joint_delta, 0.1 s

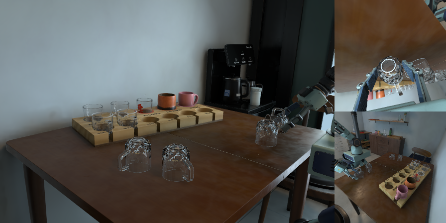R joints 98 39 34 124 31 44 -137, 320 -231 39, 52 48 -71, -68 73 0, 81. Torso joints 240. Camera -81 898 373, 65 -71 -26, -73 -68 2

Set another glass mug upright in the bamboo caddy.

R473469493512492477530500
